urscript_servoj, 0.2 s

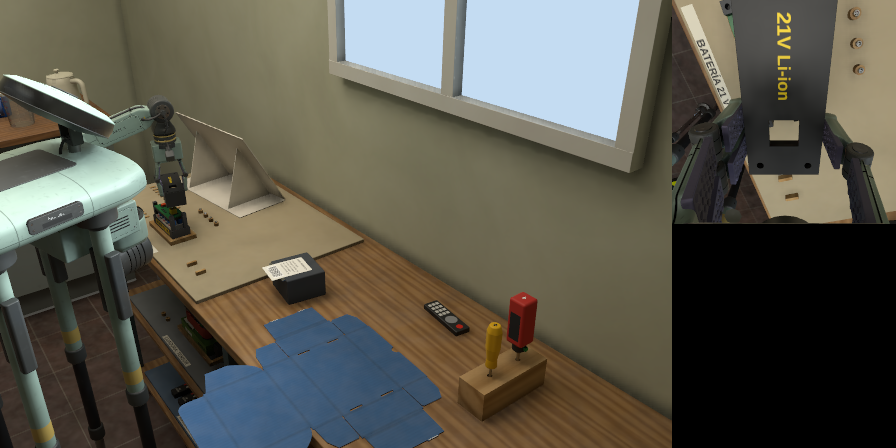R joints -95 111 61 112 -122 -106 -87, 546 196 178, 0 0 -100, 86 -52 0, 59. Torso joints 561. Base. Camera -576 -1372 980, 69 57 -45, 62 -78 -3
servoj([-1.6521, 1.9456, 1.0695, 1.9619, -2.1321, -1.8447, -1.5136])
rq_move(129)
set_torso([0.561])
set_base([0.000, 0.000, 0.0000])

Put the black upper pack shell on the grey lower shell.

servoj([-1.6891, 1.9546, 1.0978, 1.9415, -2.1202, -1.8281, -1.6642])
rq_move(150)
set_base([0.000, 0.000, -0.0001])
